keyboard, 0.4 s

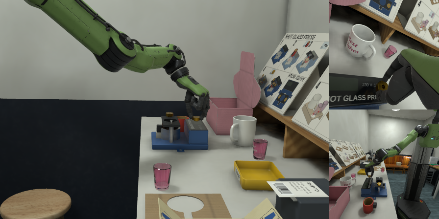R 115 273 1203, -1 100 -2, 90 0 -43, 10, tips 15 29 124, 15 65 125, 7 45 63, -10 43 56. Base. Camera 383, 0 21 98, 100 -2 0

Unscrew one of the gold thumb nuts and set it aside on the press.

> d8 f21 w1 q5 x10
